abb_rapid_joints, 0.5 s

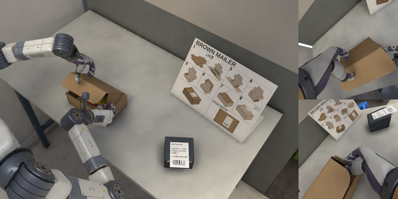R joints 28 18 -62 113 -19 -92 151, 539 -19 115, 70 50 -51, 43 -87 -25, 2, tips 15 38 124, 24 54 125, 6 56 125, -10 43 56, -22 42 51. L joints 66 32 -60 105 52 -101 63, 543 115 204, -25 -2 -97, -96 -7 26, 54, tips 15 -12 124, 23 -81 125, 6 -82 125, -10 -40 66, -21 -39 59. Torso joints 727. Base. Camera -1 -675 1219, 48 38 -79, 63 -78 0
T_ROB_R: MoveAbsJ [28.2,17.7,-61.6,113.5,-19.3,-91.7,150.7], vmax, fine, tool0;
T_ROB_R: g_MoveTo 2.3;
T_ROB_R: Set_thumb [15.4,37.8,124.2];
T_ROB_R: Set_index [24.2,54.2,125.4];
T_ROB_R: Set_middle [5.9,56.0,125.1];
T_ROB_R: Set_ring [-10.0,43.1,55.8];
T_ROB_R: Set_little [-21.9,42.0,50.9];
T_ROB_L: MoveAbsJ [65.6,32.2,-60.0,105.4,52.4,-101.3,63.2], vmax, fine, tool0;
T_ROB_L: g_MoveTo 54.5;
T_ROB_L: Set_thumb [14.9,-12.1,124.3];
T_ROB_L: Set_index [23.3,-81.4,125.0];
T_ROB_L: Set_middle [6.4,-81.8,125.2];
T_ROB_L: Set_ring [-10.0,-40.4,65.8];
T_ROB_L: Set_little [-21.1,-38.9,59.3];
Set_torso [726.6];
Set_base [0.0,0.0,0.0];

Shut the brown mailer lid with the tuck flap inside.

T_ROB_R: MoveAbsJ [28.2,17.7,-61.6,113.4,-19.1,-91.5,150.7], vmax, fine, tool0;
T_ROB_R: g_MoveTo 0.0;
T_ROB_R: Set_thumb [14.9,39.8,124.2];
T_ROB_R: Set_index [23.2,52.1,125.3];
T_ROB_R: Set_middle [5.8,55.0,124.8];
T_ROB_R: Set_ring [-10.2,43.4,55.7];
T_ROB_R: Set_little [-21.4,41.6,51.3];
T_ROB_L: MoveAbsJ [63.6,32.7,-60.9,106.3,50.7,-99.9,64.0], vmax, fine, tool0;
T_ROB_L: g_MoveTo 54.9;
T_ROB_L: Set_thumb [15.0,-11.8,124.3];
T_ROB_L: Set_index [23.3,-81.6,125.0];
T_ROB_L: Set_middle [6.3,-82.0,125.2];
T_ROB_L: Set_ring [-10.0,-40.5,66.0];
T_ROB_L: Set_little [-20.8,-38.9,59.3];
